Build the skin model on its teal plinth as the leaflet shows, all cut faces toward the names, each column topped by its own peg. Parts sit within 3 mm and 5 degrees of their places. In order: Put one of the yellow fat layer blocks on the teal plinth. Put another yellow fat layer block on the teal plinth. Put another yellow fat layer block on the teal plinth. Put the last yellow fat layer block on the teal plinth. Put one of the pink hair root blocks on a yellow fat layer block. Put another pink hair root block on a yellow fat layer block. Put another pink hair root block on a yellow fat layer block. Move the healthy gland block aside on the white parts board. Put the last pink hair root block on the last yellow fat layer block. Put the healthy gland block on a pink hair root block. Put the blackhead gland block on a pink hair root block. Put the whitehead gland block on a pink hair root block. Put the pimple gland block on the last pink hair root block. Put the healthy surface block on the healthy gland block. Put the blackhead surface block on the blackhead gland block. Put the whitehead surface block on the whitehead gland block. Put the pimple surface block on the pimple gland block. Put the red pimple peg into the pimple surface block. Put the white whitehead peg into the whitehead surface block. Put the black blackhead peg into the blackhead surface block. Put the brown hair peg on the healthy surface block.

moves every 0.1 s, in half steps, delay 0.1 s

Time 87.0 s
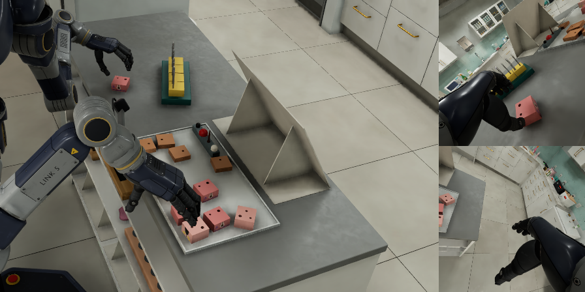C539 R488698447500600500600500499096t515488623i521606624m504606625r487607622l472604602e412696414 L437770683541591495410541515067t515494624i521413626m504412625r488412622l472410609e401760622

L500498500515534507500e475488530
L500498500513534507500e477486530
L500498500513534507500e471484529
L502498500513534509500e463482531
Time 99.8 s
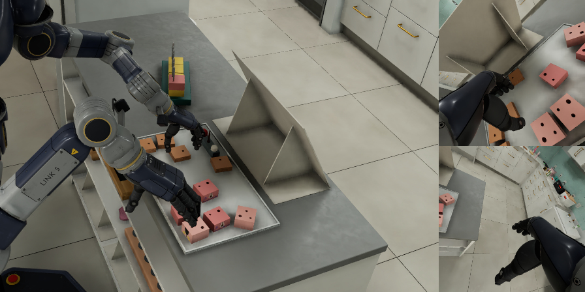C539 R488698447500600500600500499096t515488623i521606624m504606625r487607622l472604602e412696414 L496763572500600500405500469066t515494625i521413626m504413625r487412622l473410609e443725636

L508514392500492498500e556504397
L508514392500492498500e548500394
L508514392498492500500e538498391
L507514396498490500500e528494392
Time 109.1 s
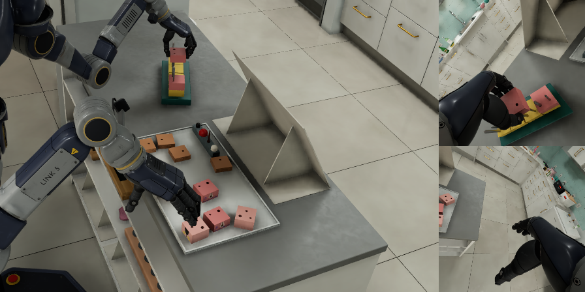C539 R488698447500600500600500499096t515488623i521606624m504606625r487607622l472604602e412696414 L487751683500600500400500495048t515485625i521422625m504423625r487423622l473427609e423744637

L498516500500502500500
L498530500
L498548500
L498560500
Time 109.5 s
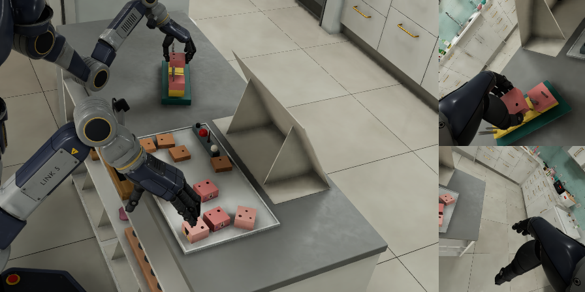C539 R488698447500600500600500499096t515488623i521606624m504606625r487607622l472604602e412696414 L487755683500600500400500497048t515485625i521422625m504422625r487423622l473427609e422746635

L496562500
L496548500
L498528500
L498512498t500485498i499509499m501506499
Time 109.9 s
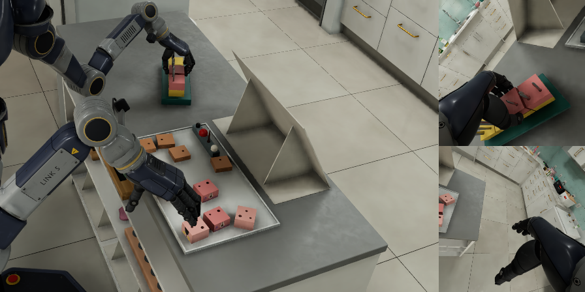C539 R488698447500600500600500499096t515488623i521606624m504606625r487607622l472604602e412696414 L487769683500600500400500497048t515485624i521422625m504422625r487423622l473427609e419750631

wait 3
Lt500492499i500504500m500503500r500501500
L496500500t500499500i500499500m499500500r500499500
L496498500t500501500i500498500m500498500r500498500l500498500
L498498500t500503500i500497500m500497500r500497500l500497500
L498496500t500504500i500497500m501497500r500496500l500495500
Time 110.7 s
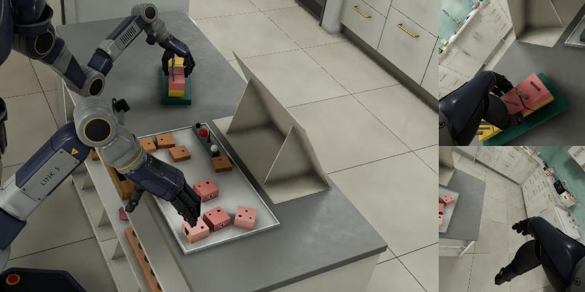C539 R488698447500600500600500499096t515488623i521606624m504606625r487607622l472604602e412696414 L487769683500600500400500497050t515486625i520420626m504421626r487421622l473426609e419751631

Lt500508500i500493500m500493500r500492500l500488500
L498494500t500506500
L498492500
L498474500
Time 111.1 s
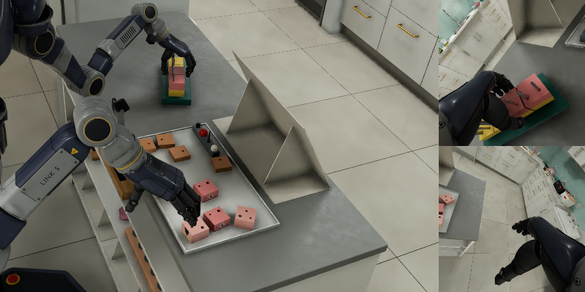C539 R488698447500600500600500499096t515488623i521606624m504606625r487607622l472604602e412696414 L487769683500600500400500497065t515493625i520413626m504414625r487414622l472413609e419751631

L498452498i501500500l500499500
L501428490500502500500
L504418474500506500500m500499500r500499500l500498500
L511442441500512500500
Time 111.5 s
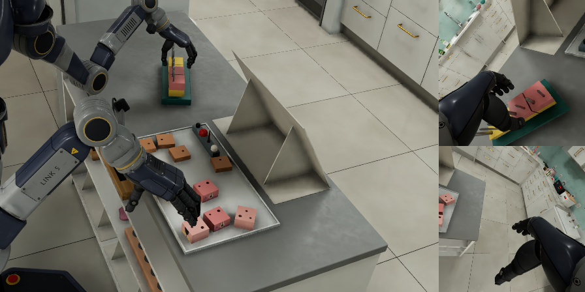C539 R488698447500600500600500499096t515488623i521606624m504606625r487607622l472604602e412696414 L487757681500600500400500498066t515494625i521413626m504413625r487413622l472412609e421748633

L516478411500520500500l500499500
L519498397500524500500
L520502395498522500500
L520504395498522500500
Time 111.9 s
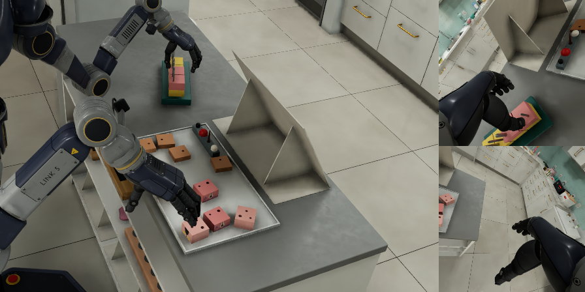C539 R488698447500600500600500499096t515488623i521606624m504606625r487607622l472604602e412696414 L491752662500600501401500513066t515494624i521413626m504413625r487412622l472410609e423749630

L519508397500524500500
L517512399500524502500
L517516399498522502500
L519518397498522500500e497514472
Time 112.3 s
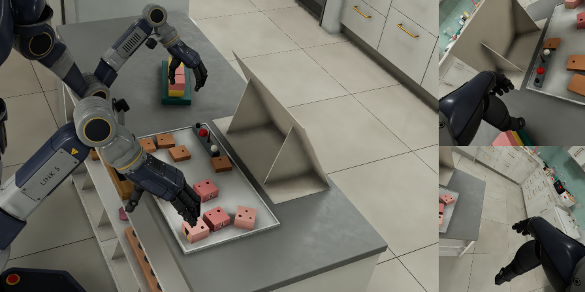C539 R488698447500600500600500499096t515488623i521606624m504606625r487607622l472604602e412696414 L495754640500600501404499530066t515494624i521413626m504413625r487412622l472410609e424754622

L519516399498522500500
L519516399500522500500
L519518399500522500500
L519518399498522498500
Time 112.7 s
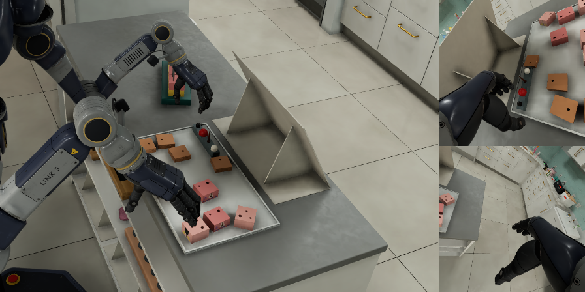C539 R488698447500600500600500499096t515488623i521606624m504606625r487607622l472604602e412696414 L500758617499600501411499545066t515494625i521413626m504413625r487412622l472410609e423756616

L519516399498524500500
L519516399500524500500
L519516399500522500500
L517518399498522500500
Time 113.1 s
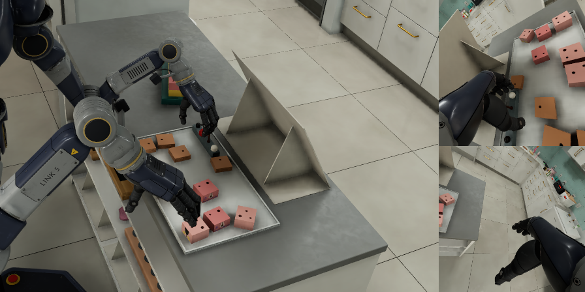C539 R488698447500600500600500499096t515488623i521606624m504606625r487607622l472604602e412696414 L505762595499600501420499560066t515494625i521413626m504413625r487412622l472410609e425757610

L519516399498522498500
L519516399498522498500
L517516401500522500500
L517516401500522500500
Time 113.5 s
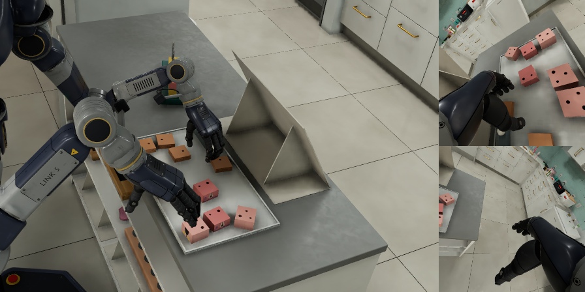C539 R488698447500600500600500499096t515488623i521606624m504606625r487607622l472604602e412696414 L509766573499600500431499572066t515494625i521413626m504413625r487412622l472410609e429756605

L519516403498522498500
L515514421498518498500
L509508447498512498500
L502502474
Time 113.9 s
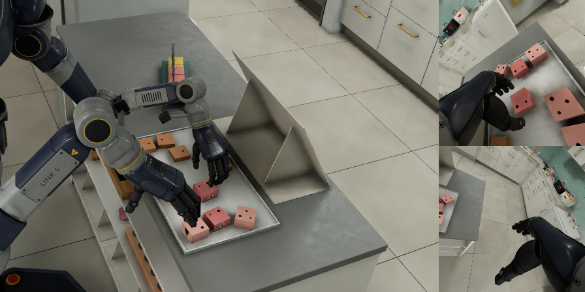C539 R488698447500600500600500499096t515488623i521606624m504606625r487607622l472604602e412696414 L513769555499600501442499581066t515494625i521413626m504413625r487412622l472410609e436753600

L499500494
L498500502500500500500
hold
L498502502
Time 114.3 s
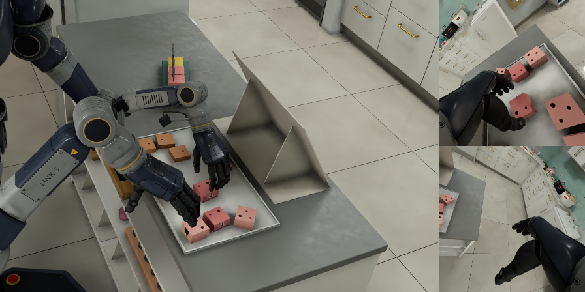C539 R488698447500600500600500499096t515488623i521606624m504606625r487607622l472604602e412696414 L513770551500600500444500583066t515494625i521413626m504413625r487412622l472410609e437753599

L498520502
L498540502t500496500i500504500m500504500r500504500l500503500
L498548502t500488500i500511500m500512500r500512500l500511500
L498544504t500492500i500503500m500502500r500506500l500505500
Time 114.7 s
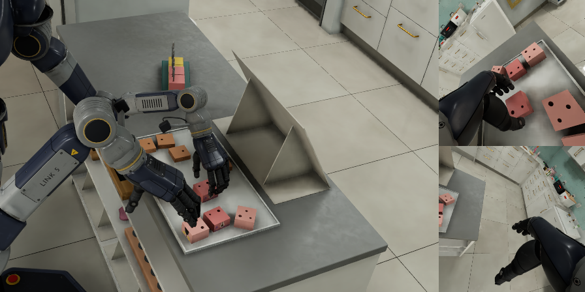C539 R488698447500600500600500499096t515488623i521606624m504606625r487607622l472604602e412696414 L513776551500600500444500583062t515492625i521416626m504415626r487414622l472413610e435754599

L498526504t500499500i500502500m500502500
L500508502t500499500i500503500m500502500r500506500l500505500
Lt501486498i499510499m500507499r500504500l500504500
Lt502474495i499515498m500509498
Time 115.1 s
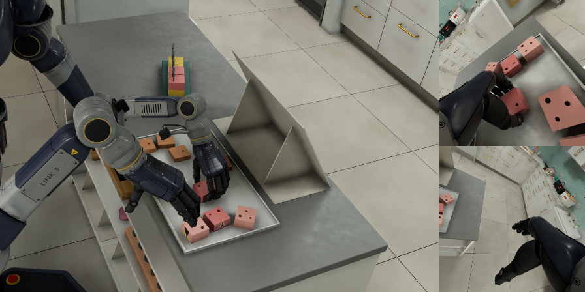C539 R488698447500600500600500499096t515488623i521606624m504606625r487607622l472604602e412696414 L513781551500600500444500583051t515486625i521421626m504420626r487422622l472421610e433755598

Lt502469492i499516497m500508498r501505499l500502500
Lt501472493i500515497
Lt501473494i500517497m500509498l500505500
Lt500477495i500515497
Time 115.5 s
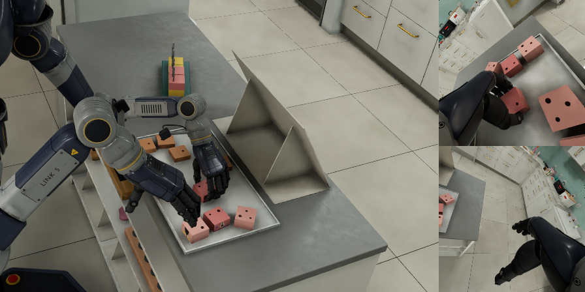C539 R488698447500600500600500499096t515488623i521606624m504606625r487607622l472604602e412696414 L513781551500600500444500583047t516483624i521422625m504422625r487423622l472424610e433755598

L498498504t500480496i500513498m500507499r500504499
Lt499484497i500510498m500506499r500503499
L498498504t499487498i500508499m500505499
Lt499488498i500507499m500504499r500502500
Lt499488498r500501500
